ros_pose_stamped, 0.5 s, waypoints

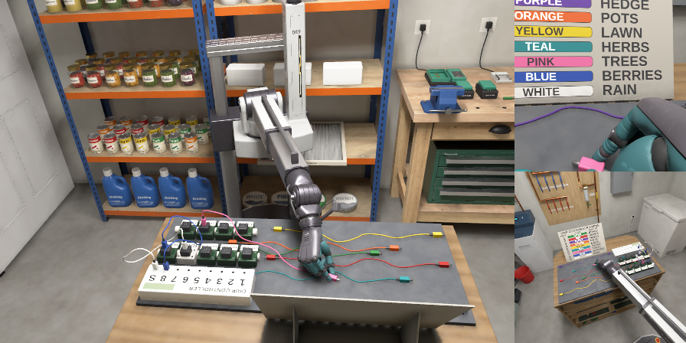R 926 103 26, 34 46 -82, 80 -60 0, 0, tips 16 40 121, 16 62 122, 6 34 80, -8 29 72, -16 31 62. Base. Camera 1762 -113 925, -84 4 -54, 9 99 -7
pose: {position: {x: 0.9264, y: 0.1033, z: 0.0257}, orientation: {x: -0.853, y: -0.427, z: -0.269, w: 0.135}}
gripper: {position: 0.0000}
thumb: {thumb_x: 0.0160, thumb_y: 0.0399, thumb_z: 0.1208}
index: {index_x: 0.0157, index_y: 0.0624, index_z: 0.1222}
middle: {middle_x: 0.0065, middle_y: 0.0337, middle_z: 0.0805}
ring: {ring_x: -0.0084, ring_y: 0.0292, ring_z: 0.0715}
little: {little_x: -0.0163, little_y: 0.0307, little_z: 0.0616}
base: {forward: 0.0000, left: 0.0000, turn_left: 0.000}

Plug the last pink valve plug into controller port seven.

pose: {position: {x: 0.9222, y: 0.0989, z: 0.0462}, orientation: {x: -0.853, y: -0.427, z: -0.267, w: 0.133}}
gripper: {position: 0.0005}
thumb: {thumb_x: 0.0170, thumb_y: 0.0527, thumb_z: 0.1154}
index: {index_x: 0.0177, index_y: 0.0493, index_z: 0.1191}
middle: {middle_x: 0.0065, middle_y: 0.0320, middle_z: 0.0730}
ring: {ring_x: -0.0083, ring_y: 0.0281, ring_z: 0.0652}
little: {little_x: -0.0165, little_y: 0.0312, little_z: 0.0576}
base: {forward: -0.0001, left: -0.0001, turn_left: 0.000}
